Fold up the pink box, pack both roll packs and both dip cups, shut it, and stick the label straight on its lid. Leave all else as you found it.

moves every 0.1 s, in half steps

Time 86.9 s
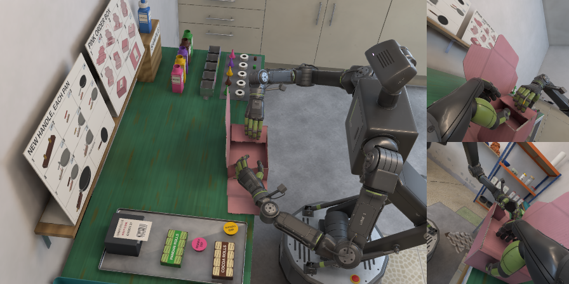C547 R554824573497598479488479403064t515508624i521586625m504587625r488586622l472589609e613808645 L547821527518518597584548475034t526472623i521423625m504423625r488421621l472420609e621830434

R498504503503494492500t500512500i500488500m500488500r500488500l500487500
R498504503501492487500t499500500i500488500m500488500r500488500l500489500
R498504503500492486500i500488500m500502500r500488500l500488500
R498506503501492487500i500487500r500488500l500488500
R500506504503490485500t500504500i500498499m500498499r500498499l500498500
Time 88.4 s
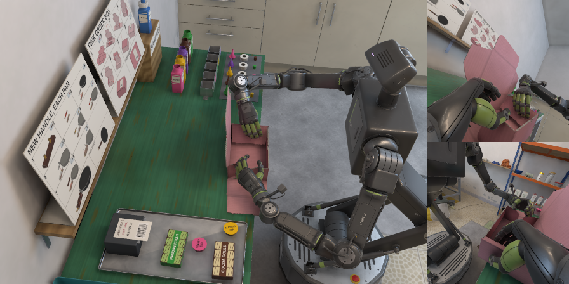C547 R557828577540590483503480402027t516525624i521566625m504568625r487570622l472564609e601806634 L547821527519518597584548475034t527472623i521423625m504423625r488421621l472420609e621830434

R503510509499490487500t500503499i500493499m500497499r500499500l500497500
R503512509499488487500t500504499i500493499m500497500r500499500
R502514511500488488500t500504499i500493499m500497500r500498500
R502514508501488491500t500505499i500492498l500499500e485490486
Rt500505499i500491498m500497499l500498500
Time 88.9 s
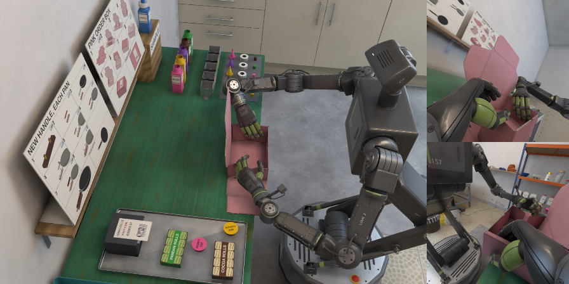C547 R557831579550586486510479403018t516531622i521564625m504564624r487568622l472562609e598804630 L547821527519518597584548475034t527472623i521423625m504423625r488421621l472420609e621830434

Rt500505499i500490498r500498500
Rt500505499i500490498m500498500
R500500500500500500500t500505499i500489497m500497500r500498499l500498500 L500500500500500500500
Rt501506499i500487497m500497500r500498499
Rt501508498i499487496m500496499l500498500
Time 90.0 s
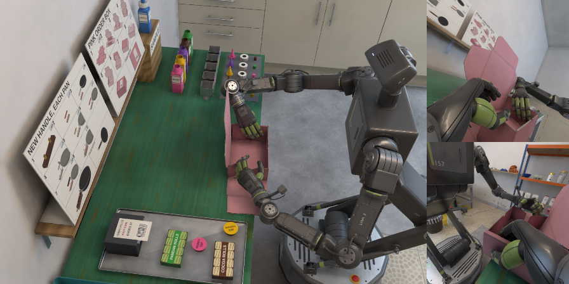C547 R557831579551585487512478403009t516537622i521562627m504560624r487564621l472556609e596803629 L547821527518517597583549476034t528471623i521423625m504423625r488421621l472420609e621831435

Rt501515494i499481493m500495498r500499500
R506512506t501516494i499480493m500494498
Ri499479492r500498500
Rt501517493
Ri499486495m501486492r501486494l505490496 L502524501499500502500
Ri499485495r501486494l506489495
Rm501487493r501487493l506490495
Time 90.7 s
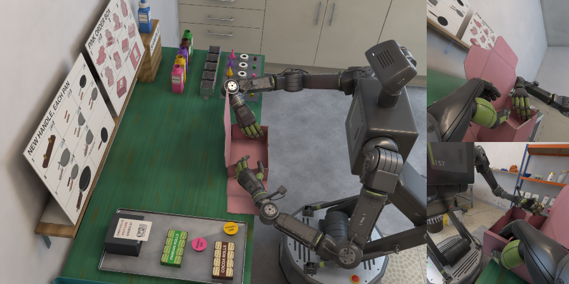C547 R557831580551585488513479403003t516539621i522560626m505555622r488553617l476549607e596803629 L547821526519517597583550475032t528470623i521423625m504423625r488420621l472420609e621831435

Rr502488492l505490494
Ri499487495m500491496r502488492l505490493
Rm500492496l504490494
Rt500517493i498487495
hold
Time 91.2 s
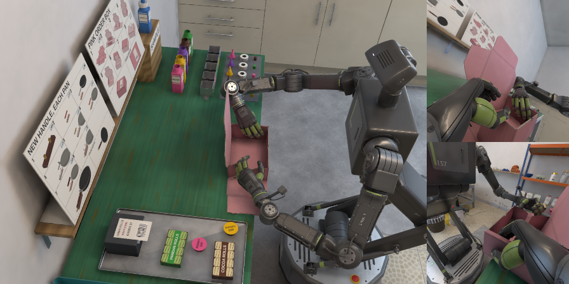C547 R558832579551585489514478403003t517537621i522558625m505554621r487548614l476544605e596803628 L547821526519517597583550475032t528470623i521423625m504423625r489420621l472420609e621831435

hold
hold
L502502504
L502480504
L502462504
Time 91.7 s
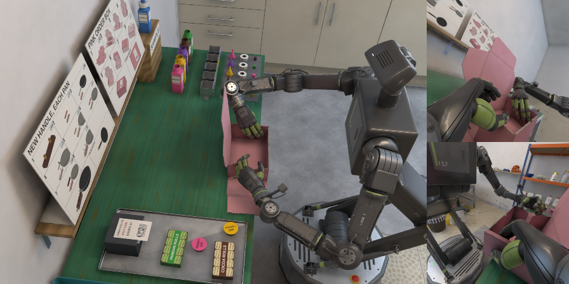C547 R558832579552585489515479403003t517537621i521558625m505553621r487547614l477544604e596803628 L547818527518518597583549475041t518479624i521423625m504423625r487422621l472420609e621829434

L502452501501500503500
R504510505 L503460492492502512500
R504514505 L505476482481506521500t500502500m500499500e485464471
R506518506 L505486477476508525500e486460470
R506520506 L505488477476508525500
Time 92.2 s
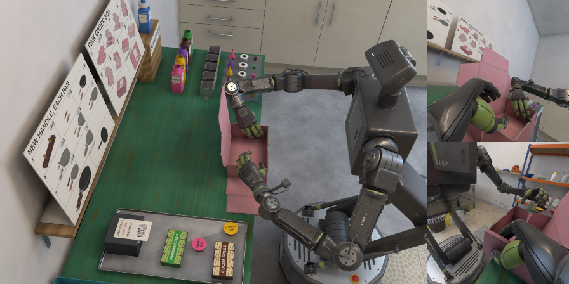C547 R558832579552585489515478404003t517537622i521558625m505553621r487547613l477544604e596803629 L548812523519532593575556466046t515484624i521423625m504422625r487422621l472420609e617821428

R506522506 L505486477478508524500
R507524504503506499500 L507486478478508524500
R508526505 L506486480476508525500
R508528505 L506488480476508525500
R508532505 L506488480478506524500
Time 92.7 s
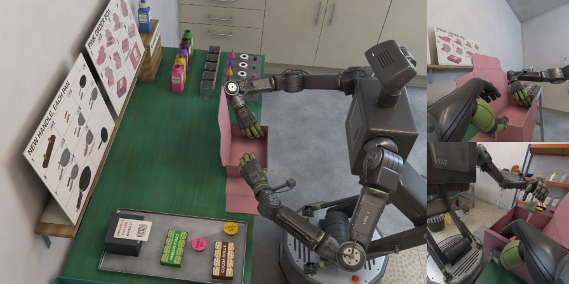C547 R558833579551585488514478403003t519537622i521557625m505552620r487546612l479543603e597803629 L549809515514557581557563447047t515484624i521423625m504422625r487422621l472420609e615813422

R508532505 L505488482479506522500
L502492489486504515500
R509530508
R509530508502506497500
hold
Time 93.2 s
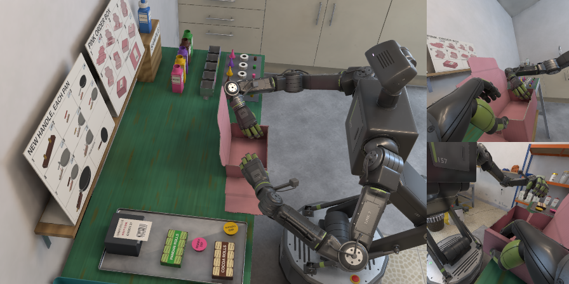C547 R558833579550586488514478403002t520536622i521556625m505552620r487545612l479542603e597803629 L550809513510564576550563440047t515484624i521423625m504422625r487422621l472420609e615809420

hold
hold
hold
L501498506
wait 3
R507532507t498510497i500495498m500498499r501497498l501498499
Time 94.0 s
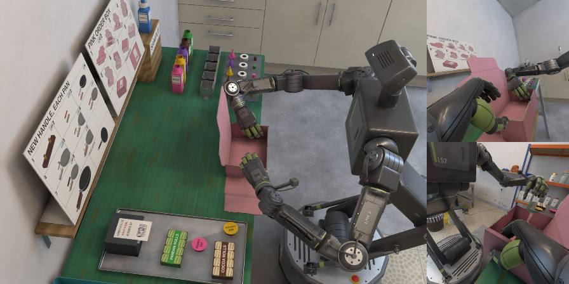C547 R558833579550586488514478403002t520537622i521556625m505552620r488545612l479542603e597804629 L550809513510564576550563441047t515484624i521423625m504422625r487422621l472420609e615809420

R507534507t499500500i500499500m500499500r500499500l500500501
R507534507t500499500i500501500m500501500r500501500l500501500
R507534507t499499500l500501500
R507534507
R509534508i500501500m500501500r500502501l500502500 L499500502
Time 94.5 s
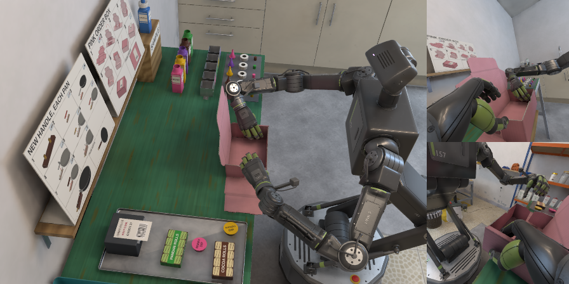C547 R557835579546588488514479403006t521534622i521558625m505553620r487547612l478544603e598804630 L550808513510564576550563441047t515484624i521423625m504422625r487422621l472420609e615809420

Rt498501500
R510532507i500501500r499501501
hold
hold
Rt495502501i499498500m499507505r501508508l496513506 L513512484503500514500t500509500i500491500m500492500r500492500l500491500
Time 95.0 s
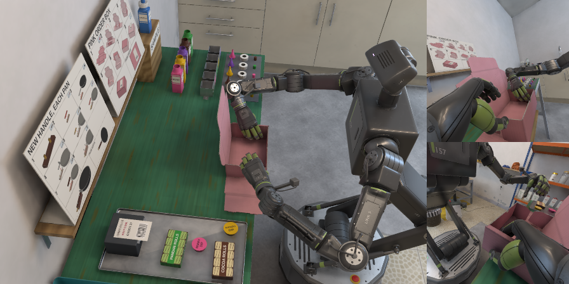C547 R557835579545589489515480403007t520534622i521560625m505554620r486549613l477545603e598804630 L550809513510564576550563441047t515484624i521423625m504422625r487422621l472420609e615809420

Rt497516496i499491497m499504503 L526526464506502528500
R510528507502504482500t500528488i499484494m499499501 L531534456507502533500m500493500r500493500
R510528507t501530486i499484493m500494498 L530534457509502534500e568532499
R511526505t501527488i499484494m500494498r500498501l501499500 L529534459510500533500e566536505
Rt500523490i499486495m500497499 L529534459510500533500e564542515
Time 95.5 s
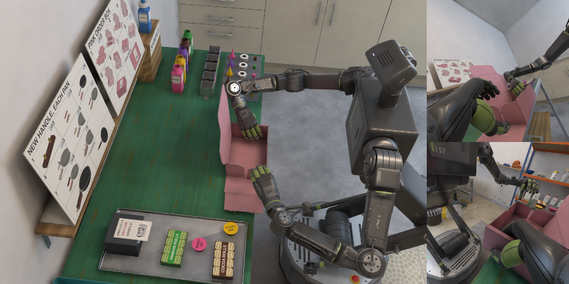C547 R557835580545589490515482403003t518538623i520558625m504555623r487556621l471558609e598804631 L556816503494559580532577445064t515493624i521414625m504414626r487413621l472411609e632816418

R511524505499506483500t500520492i500487496m500499500 L530536457510500533500e564544522
Rt499515494i500489496m500501500 L529538459511496531500
Rt499512496i500492497m500501501 L524544470514488526500e568558546
R511524505t499508498i500494498m500502501 L520550480515478517500e571566563
Rt499506498i500495498m500502501 L517552485517474511500e572558568
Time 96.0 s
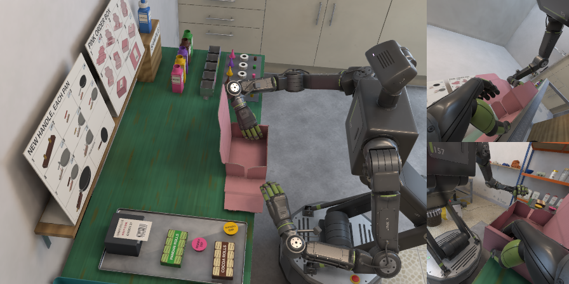C547 R557835580546588490513482403005t517537623i520558625m504556624r487554622l471556609e598804631 L563828492469544585513590458064t515493624i521414625m504414626r487413621l472411609e651831429

R511522505500504486500t499505499i500496499 L516552486516472508500e566544567
Rt499504499m500502501 L515552488516470508500e561536568
R511522505500506486500t499506498m500501500 L514552490516470508500
Ri500495498 L513550492516472508500
R511520505t499508498i500494499m500499500r500499500l501499500 L510548492513472509500
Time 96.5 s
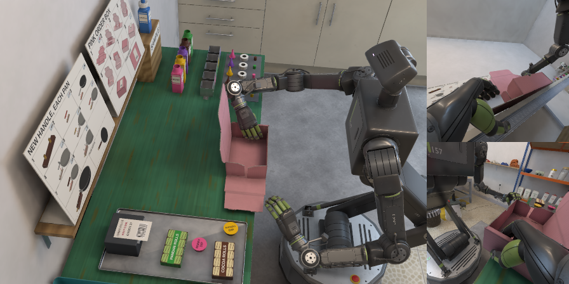C547 R558835580546588490512482402007t517536624i520558625m504558624r487554622l471556609e598804631 L566840488446529579514596475064t515493624i521414625m504414626r487413621l472411609e667841448

Ri500494498m500498500 L506546499512470508500
Rt500511497i500492498 L502544504511468509500
R511520505500504488500t500509497i500494498 L498542506510468511500e514518574
Rt499506498i500495498m500501500 L497542508510468511500e505516573
R509518504t499504499i500496499 L495542508508468510500e498514573
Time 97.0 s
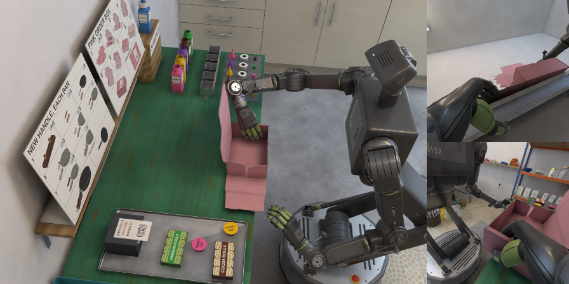C547 R558835580546588490511483402006t516536624i520558626m504556624r487553622l471555609e599804632 L566853487421513560510599491064t515493624i521414625m504414626r487413621l472411609e672846469

R509518504499504487500t499502499i500497499 L486540510508468510500
L460532517507470512500e464516553
R508518505t499502499i500498499 L436522521505474510500e445516533
Ri500497499 L452512515501486506500
Rt500506499i500496499 L482502505500496500500
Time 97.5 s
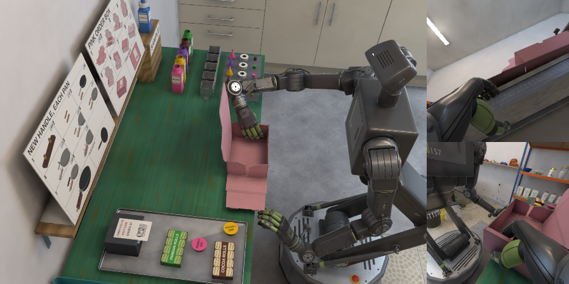C547 R558835580547588490511483402008t516535624i520558625m504557624r487553622l471555609e599804632 L556861490408502539502600499064t515493624i521414625m504414626r487413621l472411609e662850482

Rt500508498i500495498
Rm500499500
Rr500499500 L499500502500500500500
Rt500506498i500495499 L499500502
Rt500505498i500496499 L501482503500502500500
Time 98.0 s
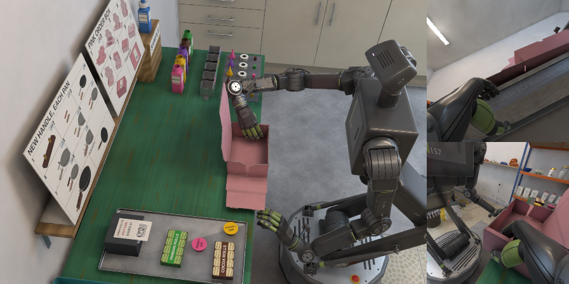C547 R558835580547588490511483402006t516536624i521558625m504557624r487553622l471555609e599804632 L556861490408502539502600499064t515493624i521414625m504414626r487413621l472411609e662850482

Rt499504499m500501500 L500452504500508500500
L500436504498516499500
Rt499504499i500497499 L499438502496522495500e515492448
L497446501494526491500e507490431
Rt500503499 L497456501492530490500e495490423
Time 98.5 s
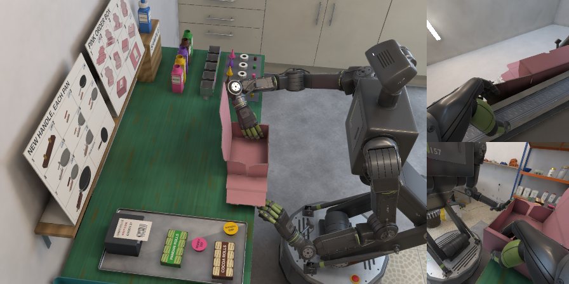C547 R558835580547588490510483402007t516535624i521558625m504557624r487552622l471555609e599804632 L556847491416507553505600496064t515493624i521414625m504414626r487413621l472411609e666848472

L497462501493532488500e487488425
L496464500492532487500e479488434
Rt500504499 L494464498487530487500e475486436
R509516501500502488500t500505499i500496499 L493464500484528487500e471478427
L492464502482528488500
